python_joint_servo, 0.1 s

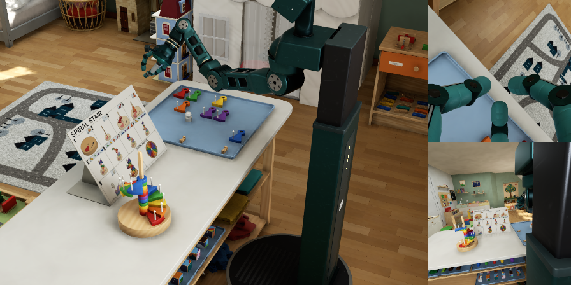R joints 21 65 67 55 -116 64, 713 -109 254, 65 10 -75, 32 -93 16, 22, tips 0 -20 153, 17 10 153, -17 10 152. Torso joints 506. Base. Camera -529 1862 1327, 37 -77 -52, -90 -43 1
arm.servo_j([0.373, 1.132, 1.162, 0.954, -2.016, 1.110])
arm.gripper.move(0.022)
arm.move_thumb(0.000, -0.020, 0.153)
arm.move_index(0.017, 0.010, 0.153)
arm.move_middle(-0.017, 0.010, 0.152)
torso.move(0.506)
base.move(0.000, 0.000, 0.000)

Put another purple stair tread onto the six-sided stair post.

arm.servo_j([0.442, 1.075, 1.206, 0.937, -2.014, 1.337])
arm.move_index(0.017, 0.010, 0.152)
arm.move_middle(-0.017, 0.009, 0.152)
